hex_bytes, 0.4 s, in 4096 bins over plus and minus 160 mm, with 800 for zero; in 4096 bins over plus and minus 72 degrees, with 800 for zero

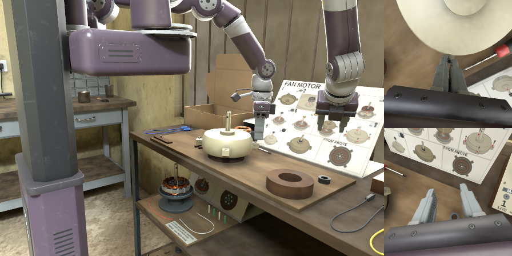R 404 185 799, 24 76 60, 93 0 -37, 46. L 232 257 940, 0 100 0, 17 0 99, 8. Base. Camera 352, 0 24 97, 100 -1 0

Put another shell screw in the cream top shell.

80080080080080080083D7FF801871800800800FFF800800800
